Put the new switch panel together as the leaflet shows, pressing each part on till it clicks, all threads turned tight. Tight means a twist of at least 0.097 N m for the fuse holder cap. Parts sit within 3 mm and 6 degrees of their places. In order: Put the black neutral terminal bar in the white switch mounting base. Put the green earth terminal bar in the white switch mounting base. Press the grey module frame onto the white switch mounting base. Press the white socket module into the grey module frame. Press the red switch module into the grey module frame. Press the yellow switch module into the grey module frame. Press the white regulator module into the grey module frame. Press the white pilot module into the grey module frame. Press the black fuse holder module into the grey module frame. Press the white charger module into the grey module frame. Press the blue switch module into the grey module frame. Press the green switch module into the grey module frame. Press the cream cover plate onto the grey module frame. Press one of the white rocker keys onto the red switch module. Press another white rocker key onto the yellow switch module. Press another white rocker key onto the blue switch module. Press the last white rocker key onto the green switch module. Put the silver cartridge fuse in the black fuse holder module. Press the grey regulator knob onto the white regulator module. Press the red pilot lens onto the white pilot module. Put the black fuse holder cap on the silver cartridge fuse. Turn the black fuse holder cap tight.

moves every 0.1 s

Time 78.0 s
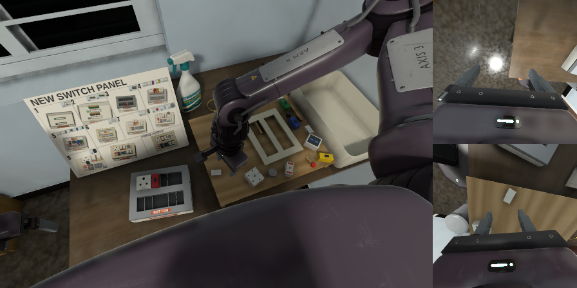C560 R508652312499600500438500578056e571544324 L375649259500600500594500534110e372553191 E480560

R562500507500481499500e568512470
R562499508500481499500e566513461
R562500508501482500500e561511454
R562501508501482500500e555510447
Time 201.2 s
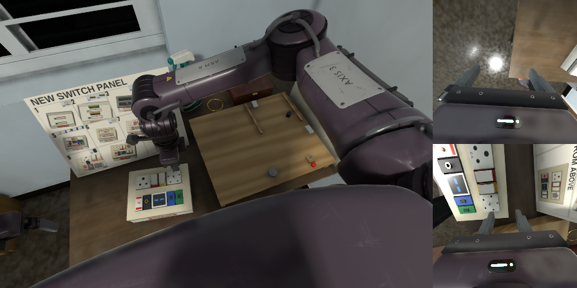C560 R467653318500600500483500599046e532557325 L375649259500600500594500534110e372553191 E480560

R545500541e542494507
R545499540500499500500e540494504 Le500502501
R544499541500499500500e536492502
R544500541500499500500
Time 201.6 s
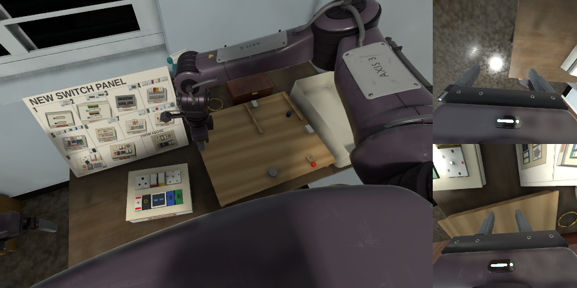C560 R486653336500600500481500598046e551553327 L375648259500600500594500534110e372553190 E480560

R545499542500499500500
R545500541500499500500
R545500541500499500500
R545499542501499500500e519493496
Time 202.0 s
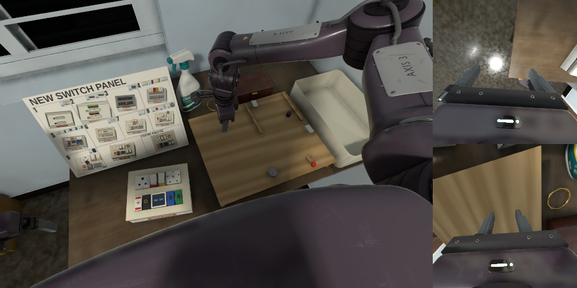C560 R505653355500600500480500598046e564551326 L374648259500600500594500534110e371553190 E480560

R545499541501498500500
R544499540
R544499541
R544500540500499500500
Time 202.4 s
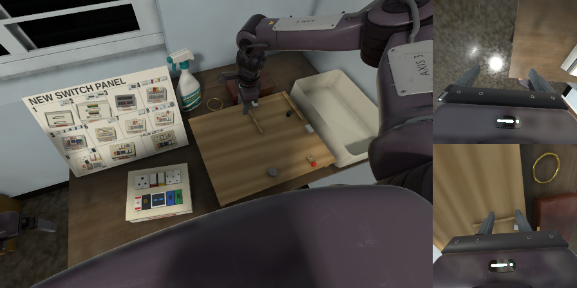C560 R525652374500600500478500598046e570549324 L374648259500600500594500534110e371553190 E480560

R539503536
R532507529
R520512518
R509516507
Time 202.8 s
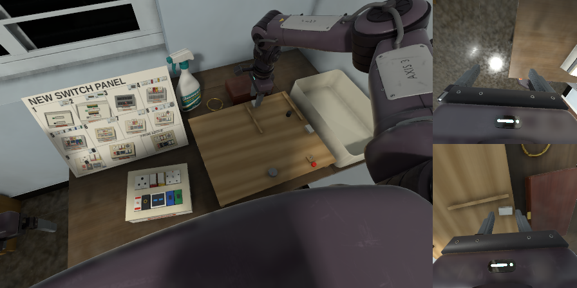C560 R537656384500600500477500597046e568552325 L374648259500600500594500534110e371553190 E480560

R503511501
hold
hold
hold
hold
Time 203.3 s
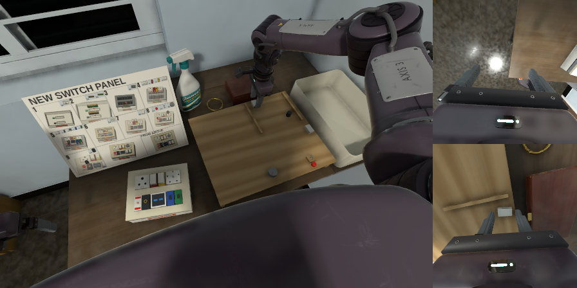C560 R537658385500600500477500597046e567554325 L374648259500600500594500534110e371553190 E480560

hold
R500499498
hold
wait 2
R500502499
